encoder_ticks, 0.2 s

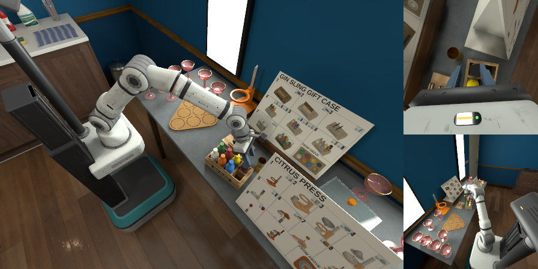R joints 55 37 78 -10 41 21, 446 -601 140, 14 -40 -90, -94 -35 1, 42. Torso joints 400. Base. Camera 9 -796 857, 40 47 -79, 77 -64 0
2676,2472,2937,1931,2511,2283,42,400,0,0,2048

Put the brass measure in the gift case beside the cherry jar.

2674,2545,2768,2003,2667,2153,54,400,0,0,2048
